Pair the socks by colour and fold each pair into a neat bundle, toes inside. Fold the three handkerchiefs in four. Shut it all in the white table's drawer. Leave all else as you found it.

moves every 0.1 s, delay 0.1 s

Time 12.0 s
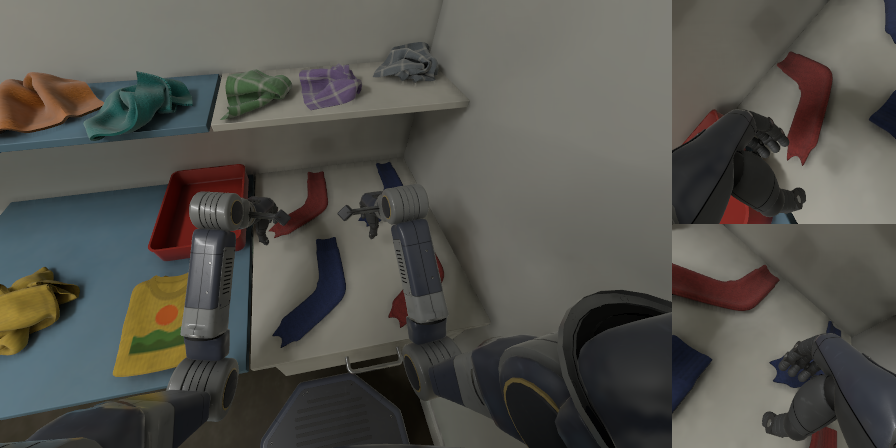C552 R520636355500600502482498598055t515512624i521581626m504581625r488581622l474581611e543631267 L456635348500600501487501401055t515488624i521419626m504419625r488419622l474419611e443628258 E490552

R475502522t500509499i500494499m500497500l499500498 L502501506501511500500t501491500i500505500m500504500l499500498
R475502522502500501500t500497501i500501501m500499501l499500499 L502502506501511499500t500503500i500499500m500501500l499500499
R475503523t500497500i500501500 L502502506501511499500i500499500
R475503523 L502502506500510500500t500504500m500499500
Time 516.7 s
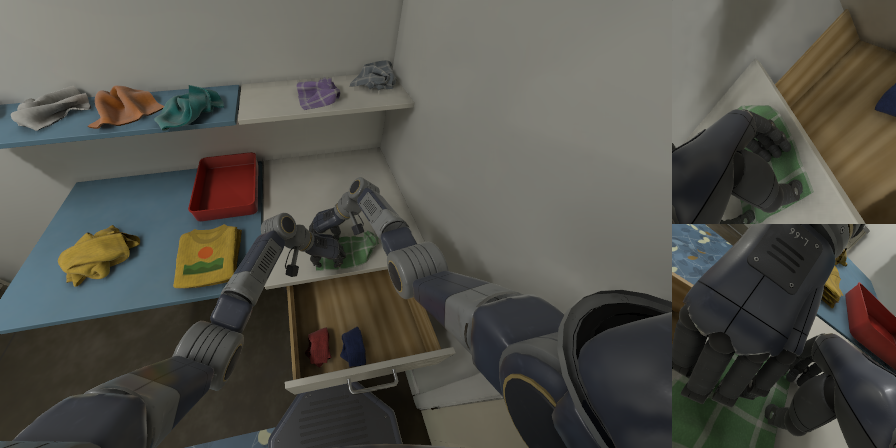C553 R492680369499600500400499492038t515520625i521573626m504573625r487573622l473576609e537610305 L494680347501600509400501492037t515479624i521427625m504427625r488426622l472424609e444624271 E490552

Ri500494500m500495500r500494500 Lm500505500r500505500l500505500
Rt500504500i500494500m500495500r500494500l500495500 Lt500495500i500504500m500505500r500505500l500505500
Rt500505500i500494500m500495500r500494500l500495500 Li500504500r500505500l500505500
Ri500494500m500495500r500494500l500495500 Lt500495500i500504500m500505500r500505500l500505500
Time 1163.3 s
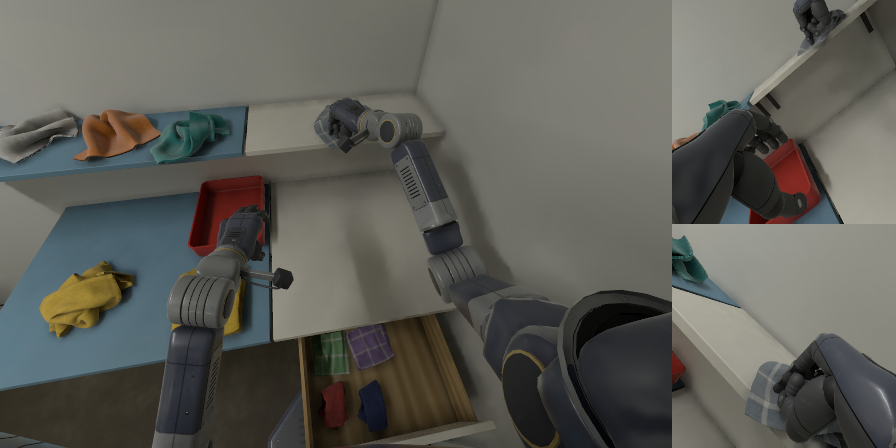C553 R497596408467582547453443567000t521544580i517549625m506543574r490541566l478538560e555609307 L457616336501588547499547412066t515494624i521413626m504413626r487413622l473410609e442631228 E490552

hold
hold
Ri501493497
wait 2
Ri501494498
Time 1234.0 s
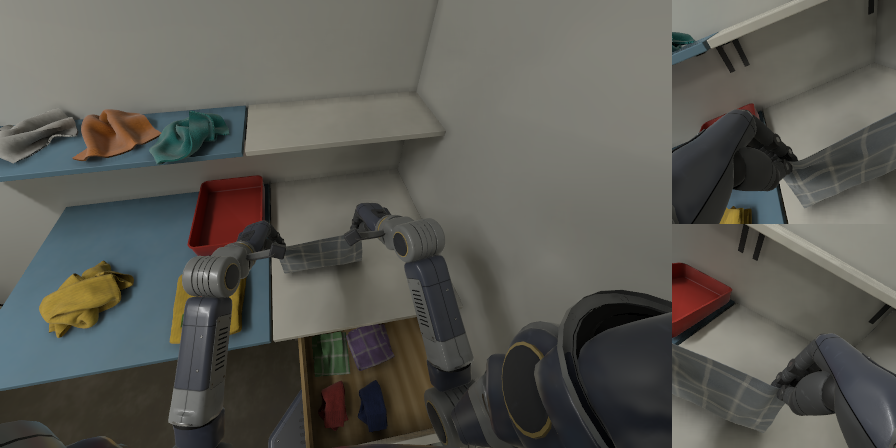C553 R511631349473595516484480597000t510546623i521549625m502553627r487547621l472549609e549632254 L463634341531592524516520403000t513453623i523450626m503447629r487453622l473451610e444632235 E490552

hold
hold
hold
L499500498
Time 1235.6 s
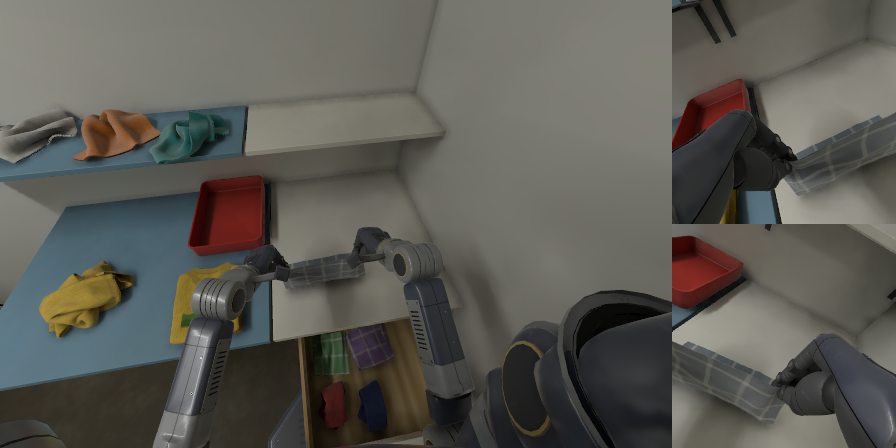C553 R513644340475596506484489598000t510546623i521549625m502553627r487547621l472549609e546631241 L464648332532593515516511402000t513453623i523450626m503446629r487453622l473451610e439631225 E490552

R501513490494500499500 L501514490494500499500
R501513491494500498500 L501513491494500499500
R500512492491500498500 L500512492492500498500
R499510495490500498500 L499511494490500498500
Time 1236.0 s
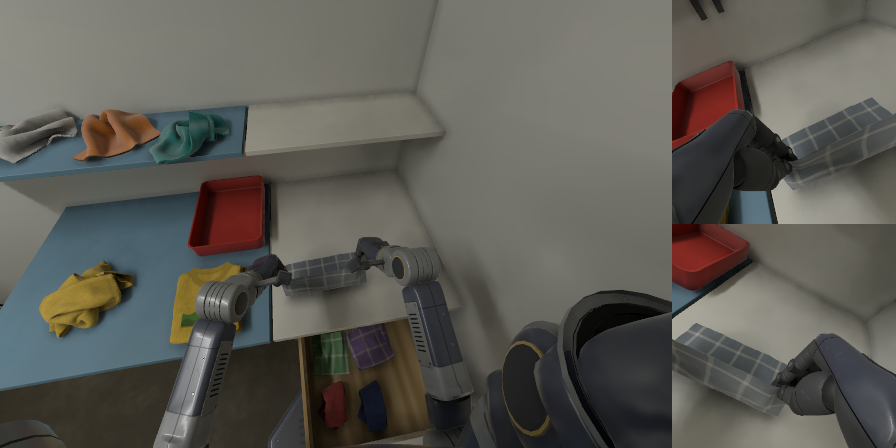C553 R514651335477597496484500599000t510546623i521549625m502553627r487547621l472549609e545631240 L465655327534594505516499401000t513453623i523449626m503446629r487453622l473451610e438631224 E490552

R499508497491500498500 L499508497490500498500
R500506498492500499500 L500505498492500499500
L499502498m502519489
R500500498499500499500 L499501498499500500500
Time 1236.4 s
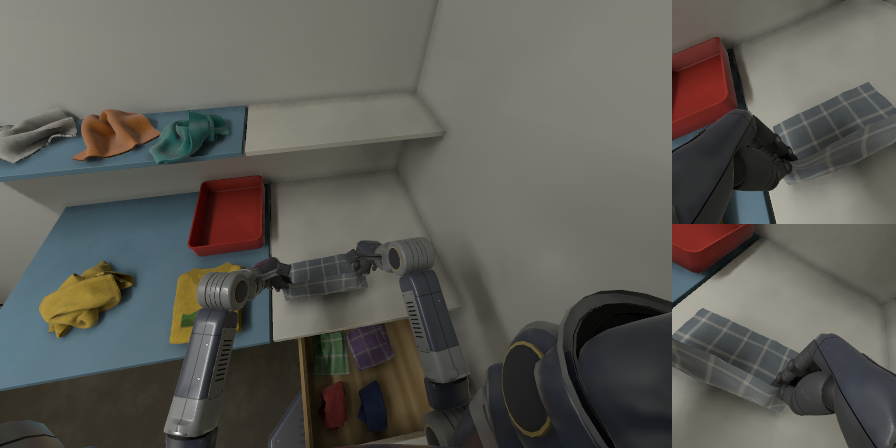C553 R514654333478596483484514598000t510546623i521549625m502553627r487547621l472549609e547631245 L465658325536593493516486402000t513452623i523449626m503446629r487453622l473451610e441631228 E490552

hold
hold
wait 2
R499500499 L499500500
hold
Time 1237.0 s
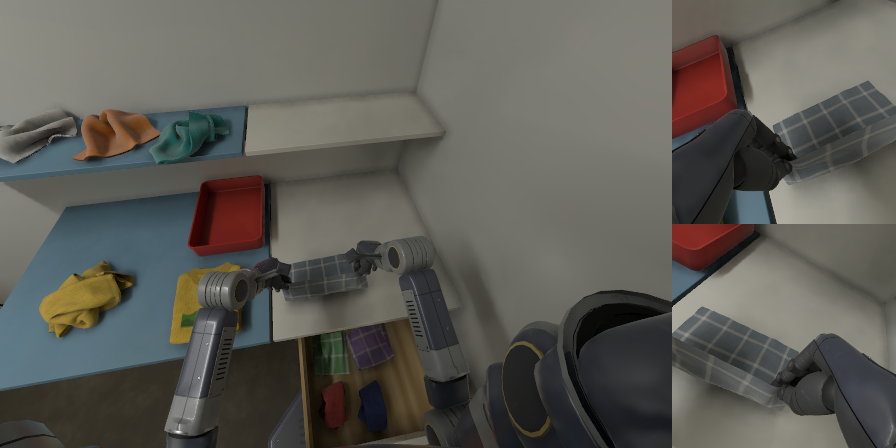C553 R514654333479596483484514598000t510546623i521549625m502553627r487547621l472549609e547631246 L465658325536593492516486402000t513452623i523449626m504446629r487453622l473451610e441631228 E490552

hold
L500501499
hold
hold
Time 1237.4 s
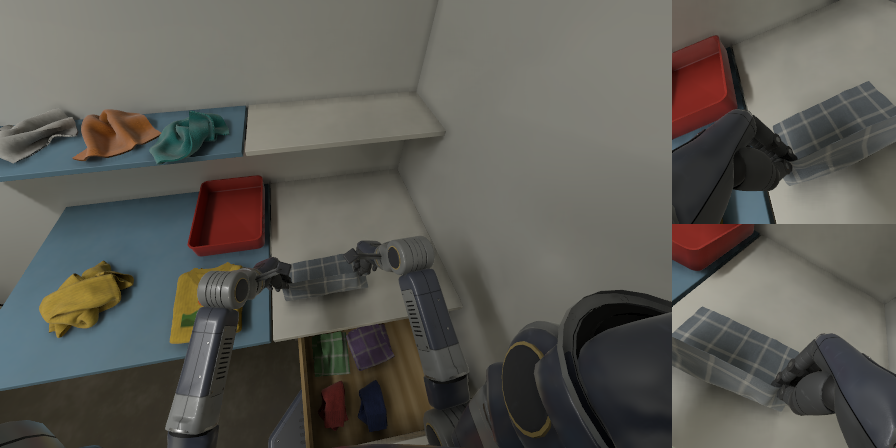C553 R514654333479596483484514598000t510546623i521549625m502553627r487547621l472549609e547631246 L465658326536593492516486402000t513452623i523449626m504446629r487453622l473451610e441631229 E490552

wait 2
R499500501498500500500 L499500500498500500500
R498501505496500499500 L499501503496500500500
R498502508494500498500 L499502505493500500500
R498503509492500498500 L499502506492501500500
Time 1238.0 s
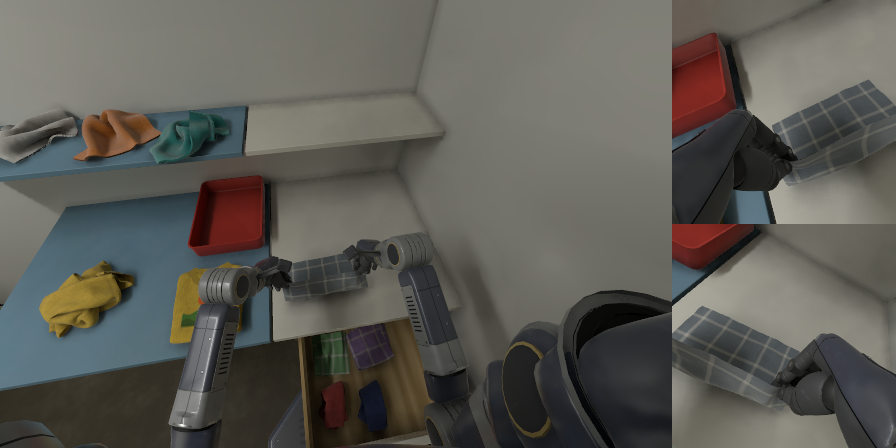C553 R514654334479596480484517597000t510546623i521549625m502553627r487547621l472549609e548632250 L465658326536593490516483403000t513452623i523449626m504446629r487453622l473451610e443632231 E490552

R498503510492500498500 L499502508492501500500
R498503511492500498500 L498503508492500500500
R498504510493500498500 L498503507493500500500
R498505510495500499500 L498504507494500500500e513496522
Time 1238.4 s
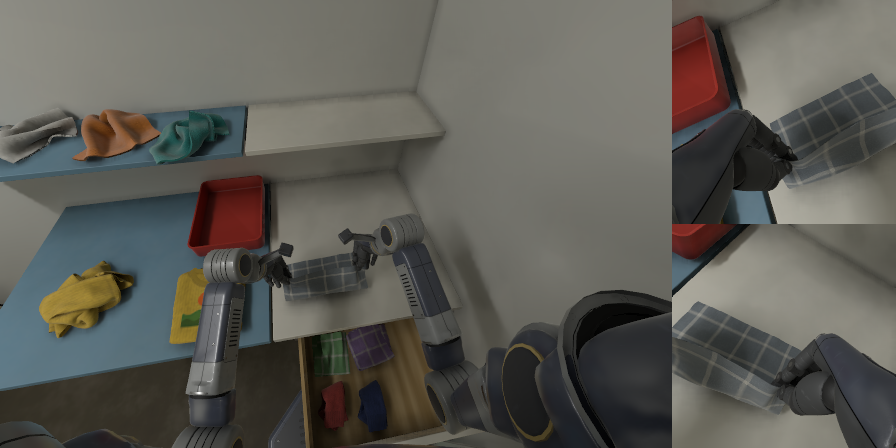C553 R513656339482593468485529594000t511546623i521549625m502553627r487547621l472549609e551631262 L465659329535591478515471406000t513452623i523449626m504446629r487453622l473451610e448632241 E490552

R498506509496500499500e507495522 L498505508495500500500
R497506510496500499500 L498505508495500499500
R498506510496500499500 L497505508496500499500
R498506509497500499500 L498505507497500500500
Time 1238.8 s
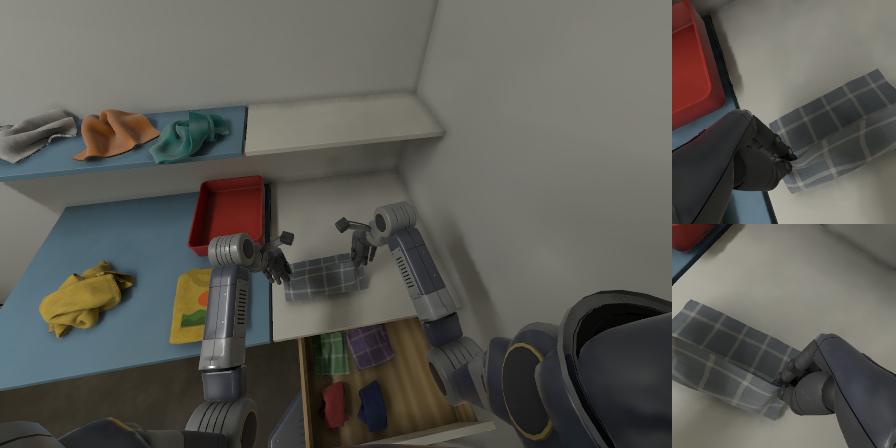C553 R513658343484591462485536592000t511547623i521549625m502553627r487547621l472549609e553629271 L465661332536589471515464408000t513452623i523449626m504446629r487453622l473451610e452630249 E490552

R498507508497501499500i497476487 L498506506497500500500
R497508507 L498506507
R498508508498500500500 L498507507498500499500
R498508507498500500500 L498507507498500499500
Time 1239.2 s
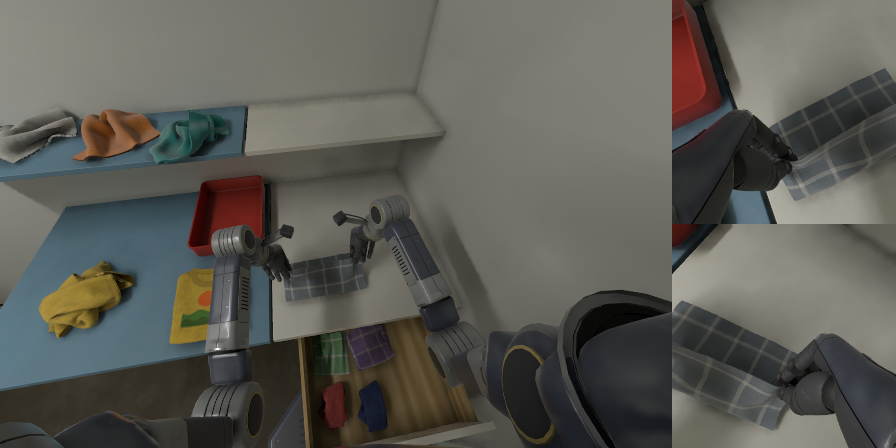C553 R512662347484589457486541590000t511547623i521549625m502553627r487547621l472549609e554628277 L464664336536587466514459410000t513452623i523449626m504446629r487453622l473451610e454629254 E490552

R498507508498500499500 L497507507498499500500
R497508508498500499500 L498506507498499500500
R498508508498500500500 L498506506498500500500
R498508507498500500500 L498506507498500500500
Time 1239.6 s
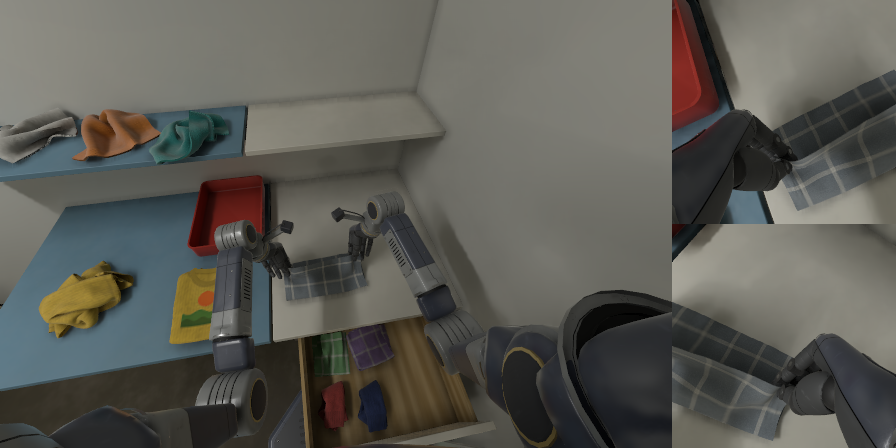C553 R511665351485587454486545588000t511547623i521549625m502553627r487547621l472549609e554626282 L463667339537585463514455412000t513452623i523449626m504446629r487453622l473451610e455627259 E490552

R498507507498500499500 L498507507498500500500
R498507507498500499500 L498506507498500499500
R498507508498500500500 L497506507498500499500
R498507508499500500500 L498506507498500500500
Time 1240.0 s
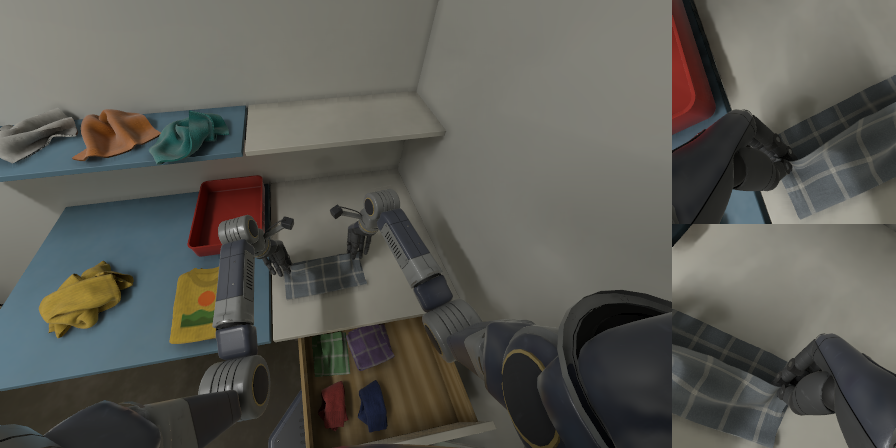C553 R511668354486586450486548587000t511547623i521549625m502553627r487547621l472549609e553624286 L463670343537584460514452413000t513452623i523449626m504446629r487453622l473451610e455625264 E490552

R498507507499500499500 L498506507498500500500
R498506506499500499500 L498505506
R498505505499500500500 L499503505499500500500
R499503504499500500500 L499503503
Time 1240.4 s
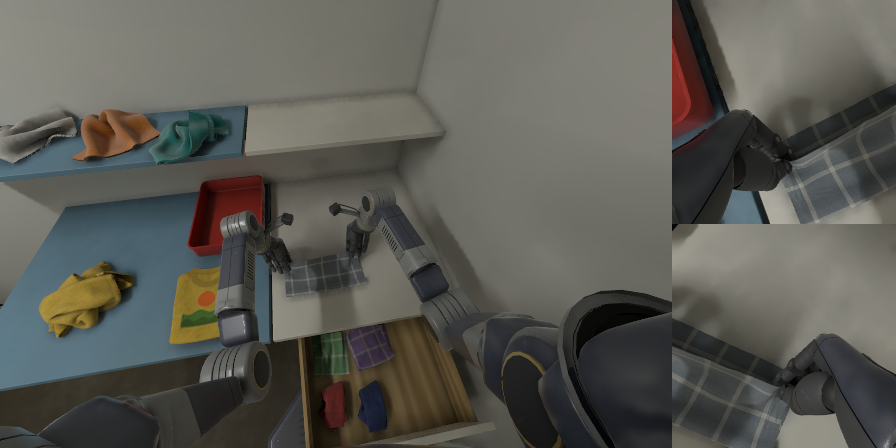C553 R510672358486584448486551585000t511547623i521549625m502553627r487547621l472549609e552622290 L462673347538582457514449415000t513452623i523449626m504446629r487453622l473451610e455623268 E490552

hold
R499500499 L499500499
hold
hold
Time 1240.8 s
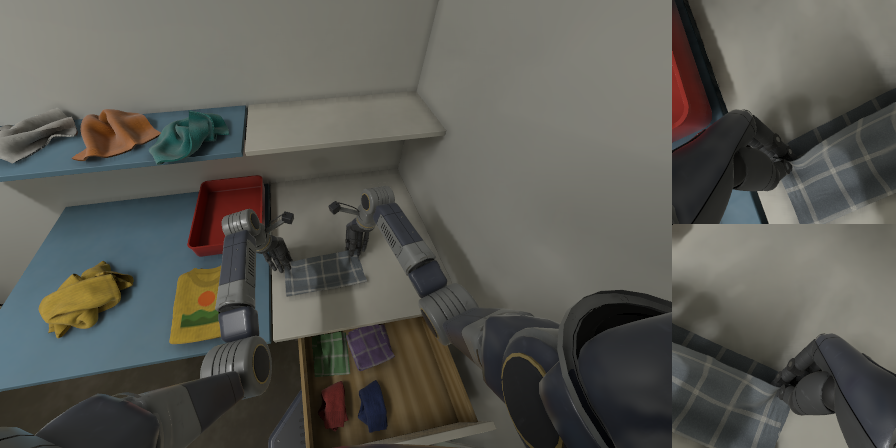C553 R510673360486584447486551585000t511547623i521549625m502553627r487547621l472549609e552621292 L462673348538582457514449415000t513452622i523449626m504446629r487453622l473451610e455623270 E490552

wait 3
Rt509531482i497480490m503487493r500502501l500502500 Lt507470482i496521489m502516490r500498500l499498500
Rt506511493i499497498m502499496r500509501l499509501 Lt504491494i498505497m501503494r499489501l498491501
Rt504486501i499513501m501513500r499521502l499519501 Lt503515501i499487501m501489497r500485500l498479501
Rt504477502i500520501m500516499r500516500l500520500 Lt502525502i499483500m503483498r500480500l500478500
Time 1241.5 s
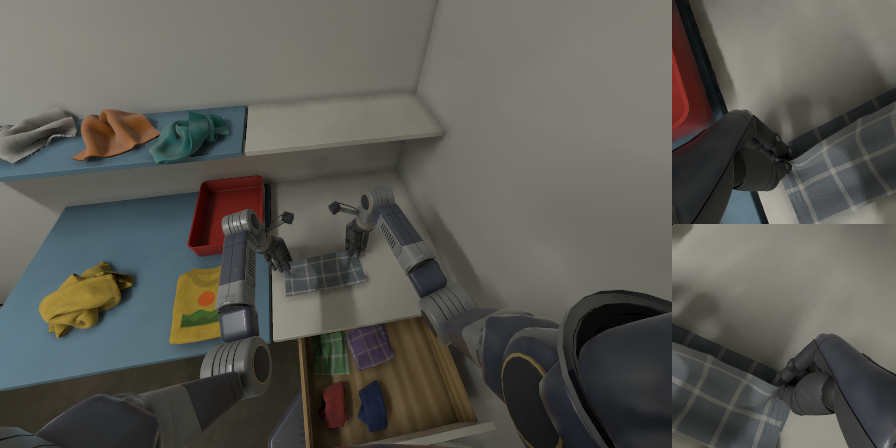C553 R510673360486584447486551585000t511547623i522550625m504554627r487550622l472552609e552621292 L462673348538582457514449415000t513451622i522448626m501447627r487450622l472449610e455623270 E490552

Rt505474503i499520501m501514499r501509499l501514499 Lt503529503i498480499m502485498r501489499l501486499
Rt502484501i500512499m501507499r501507499l501507499 L499499499t501517502i499489499m501491500r500491500l502494499
Rt500495500i500504499 Lt500505500i500497499m500497500r500496500
Rt499501500i500500499 Lt500499500i500501500
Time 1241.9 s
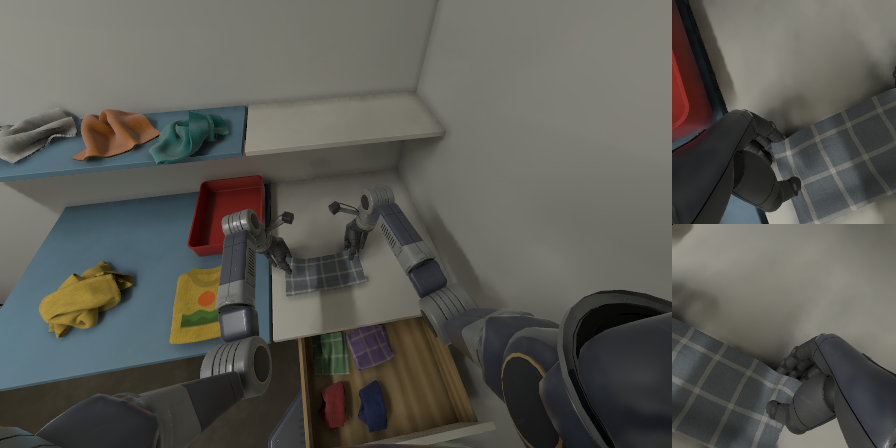C553 R510673360486584447486551585030t515525624i521569626m504570625r488565622l472571609e552621292 L462673348538582457514449415030t515476624i521431625m504431625r488433622l472428610e455623270 E490552

Lm500501500
Ri500499500
hold
R500499499
L500499499
R499498499
L499499499
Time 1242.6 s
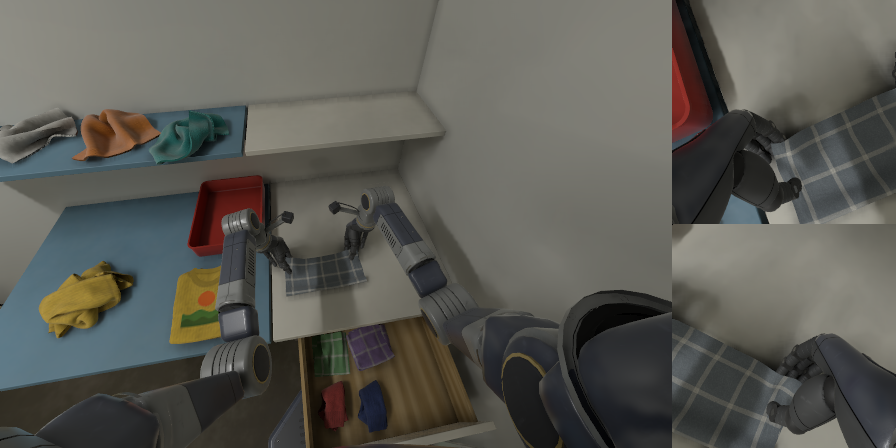C553 R510673360486584447486551585032t515524624i521570625m504571625r488571622l472572609e552621292 L462673348538582457514449415032t515477624i521430625m504430625r487430622l473427610e455623270 E490552

L499499499
L499498499
R500499499
R500499501 L499499501
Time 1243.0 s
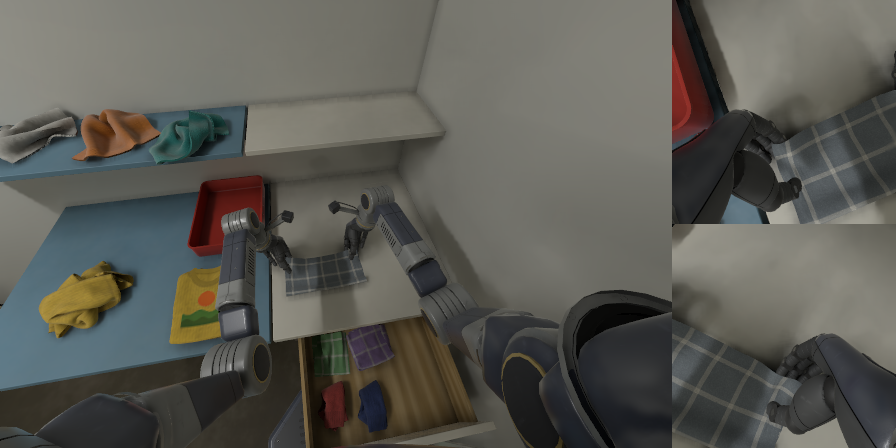C553 R510673360486584447486551585032t515524624i521570625m504571625r488571622l472572609e552621292 L462673348538582457514449415032t515477624i521430625m504430625r487430622l473427610e455622270 E490552

R499499504 L499500504
R497499507 L498500507
R497499510 L497499510
R497498513 L497498513
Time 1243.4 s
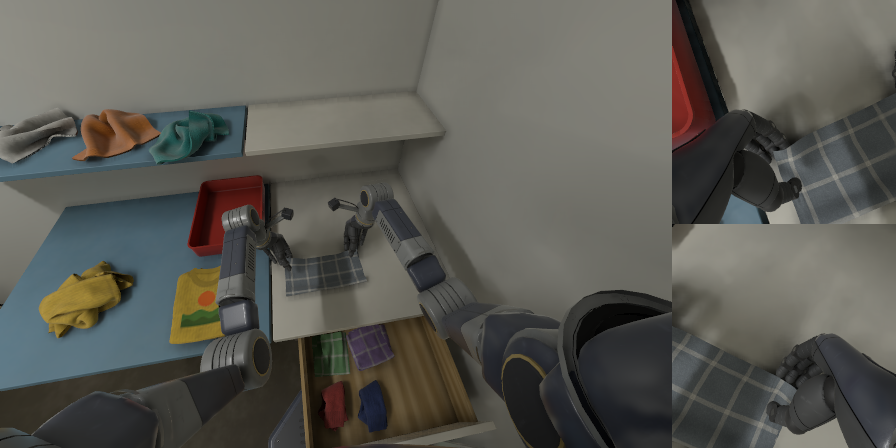C553 R509673363486584447486552585032t515524624i521570625m504571625r488571622l472572609e551619295 L462672351538582457514449415032t515477624i521430625m504430625r487430622l473427610e455621272 E490552

R497497514 L496497514
R497495515501500500500 L496495515501500500500
R496492515503500500500 L497493515502500500500
R497490512504500501500 L497491512503500500500
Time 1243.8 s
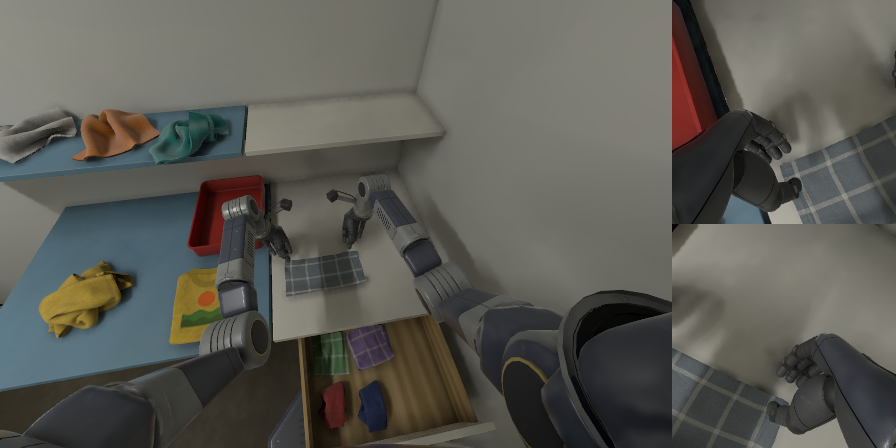C553 R508671370486584448486551585032t515524624i521570625m504571625r488571622l472572609e549615301 L460671358538582457514449415032t515477624i521430625m504430625r487429622l473427610e454617279 E490552

R498489506504500501500 L498489506504500501500
R499486502505500501500 L499487502505500501500
R500485499505500500500 L500485499505500501500
R500484499505500500500 L500484498505500501500
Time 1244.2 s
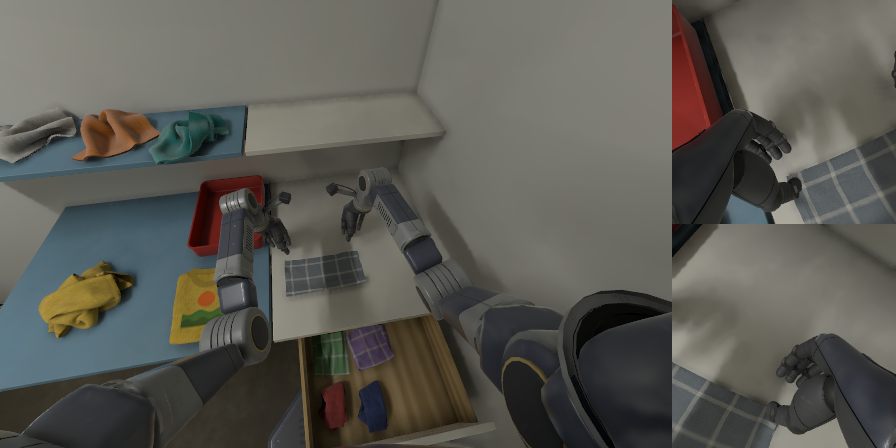C553 R508667373485587452486546588032t515524624i521570625m504571625r488571622l472572609e550614301 L460667362537584461514454412032t515477624i521430625m504430625r487429622l473427610e455616280 E490552

R499484498505500501500 L499483499505500500500
R499485498504500501500 L499485499504500500500
R499487498503500500500 L500487498503500500500
R499491498502500500500 L500491498502500500500
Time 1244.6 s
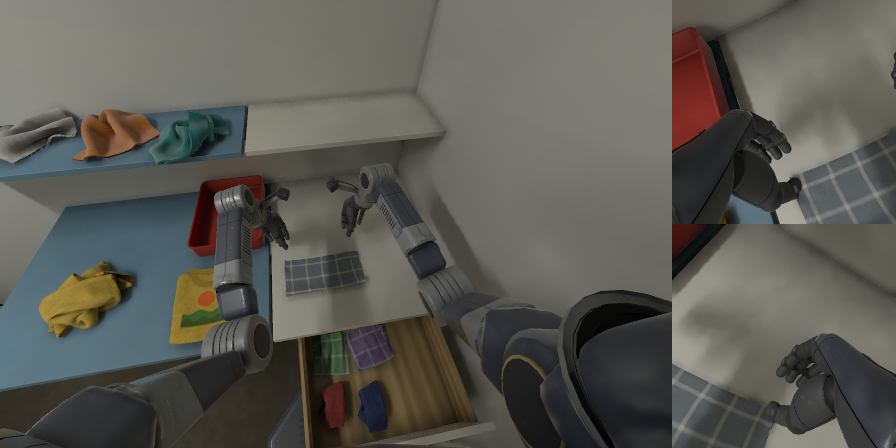C553 R508659374484590460485538591032t515524624i521570625m504571625r488571622l472572609e551616299 L460659362536588468514461409032t515477624i521430625m504430625r487429622l473427610e455618278 E490552

hold
R500499499
hold
hold
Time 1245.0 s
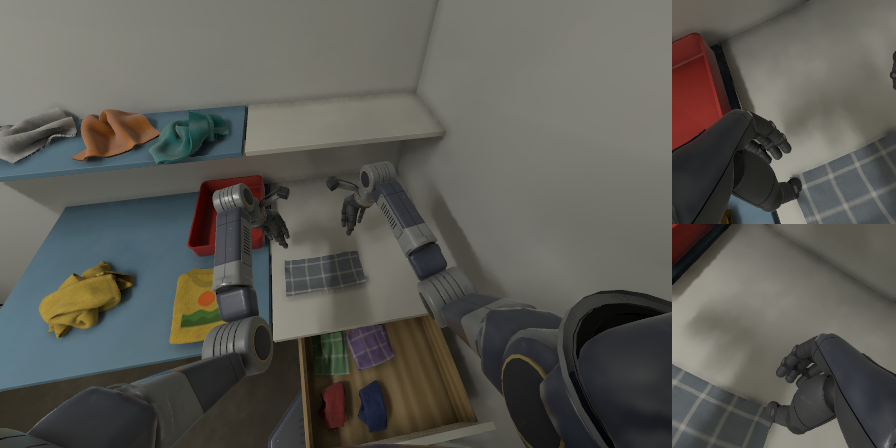C553 R508658374484591461485537592032t515524624i521570625m505571625r488571622l472572609e551616299 L460658362536588469515462409032t515477624i521430625m504430625r487429622l473427610e456618277 E490552

R499498498501498500500t500494500i500506500m500506500r500506500l500506500 L500498497501503501500t500506500i500494500m500494500r500494500l500494500
R498497497501495500500 L500497495502506501500
R498496496502491500500 L501497492503508502500
R497495496503489500500i500502500 L502496491503510502500
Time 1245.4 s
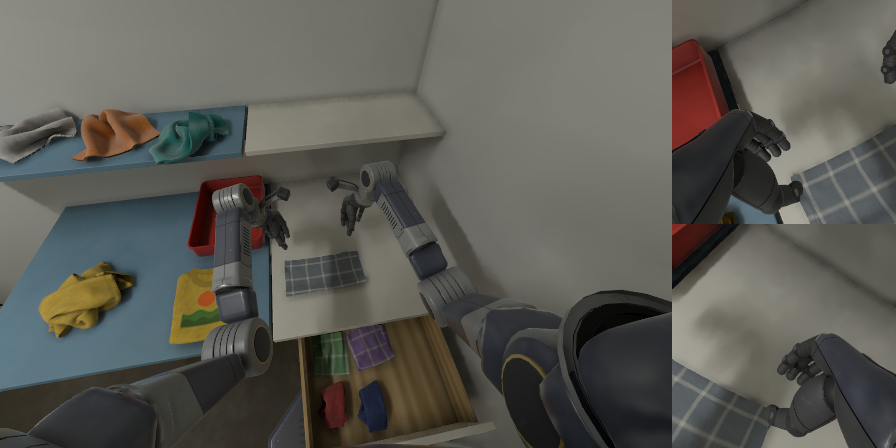C553 R508657373486591461480536591041t515519624i521575625m504576625r488576622l472577609e551616299 L460657361533589469509464407042t515481624i521425625m504425625r487424622l473422610e455619277 E490552

R497496496503488500500 L503496490503513502500
R497496495503488500500 L503496490503514503500
R496496495503487500500 L504496489503513503500
R496497494503487500500 L505496489504513502500e503501498
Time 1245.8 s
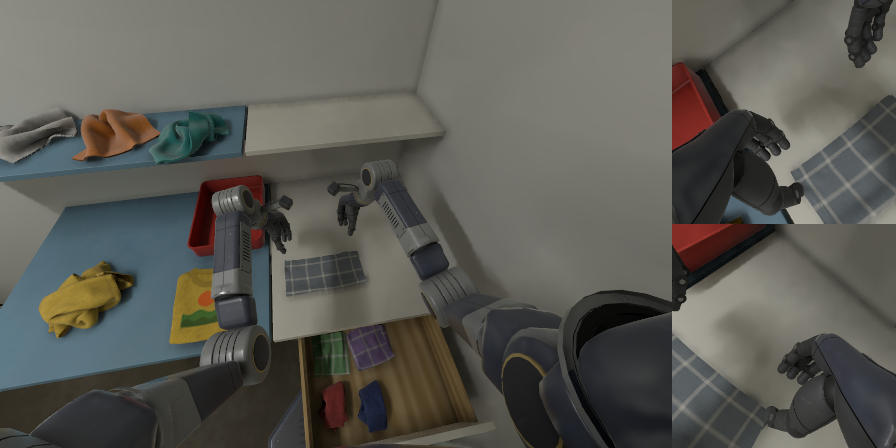C553 R507655372493593463464532587043t515518624i521576625m504577625r488577622l472578609e552616299 L461655357523592468493469405044t515483624i521424625m504424625r487424622l473422610e455620274 E490552

R496497494504487500500 L505497490504514502500
R495497494504487500500 L505498490503514503500
R495498494503487500500 L505498490503514503500
R495498494503487500500e504496504 L506499489504514503500
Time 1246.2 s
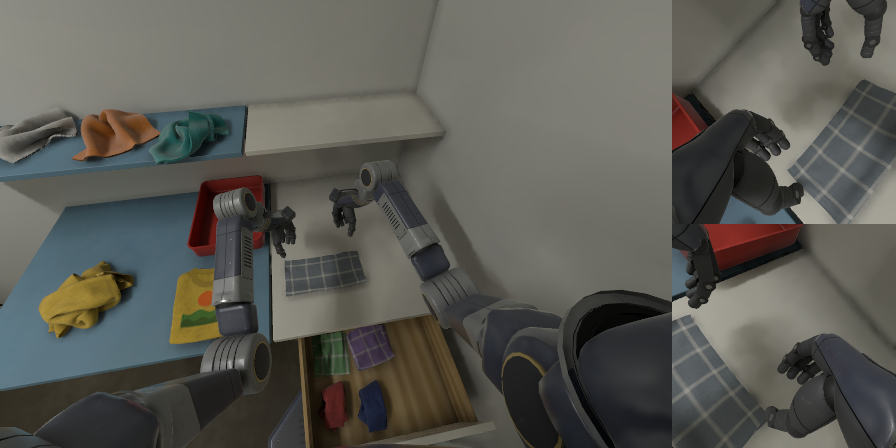C553 R505654370500595468446528580043t515518624i521576625m504577625r488577622l472578609e553616298 L463654353512594469474473407044t515483624i521424625m504424625r487424622l473422610e455622272 E490552

R495498493503487500500 L506499489504513503500
R495498493503487500500 L506499490503513502500
R494500492503487500500 L507499490503514502500
R494500493503487500500 L507500490503514503500
